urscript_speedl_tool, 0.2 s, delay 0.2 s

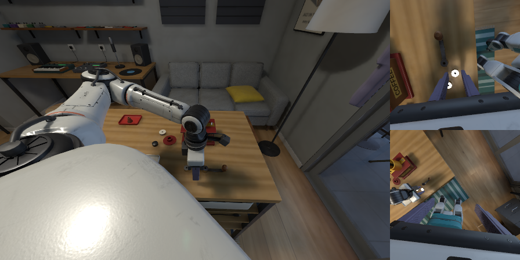R 247 71 92, 0 100 0, 68 0 -73, 128. L 4 465 271, 0 100 0, -2 0 -100, 40. Base. Head 47 42. Camera 506, 0 67 74, 100 0 0

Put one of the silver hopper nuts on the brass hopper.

speedl(in_tool([0.000, 0.000, 0.000, 0.00, 0.00, 0.00]), a=5) # right
rq_move(0) # right
speedl(in_tool([0.002, 0.002, 0.051, 0.00, 0.00, 0.00]), a=5) # left
rq_move(255) # left
set_base([0.000, 0.000, 0.00])
set_head([0.00, 0.00])
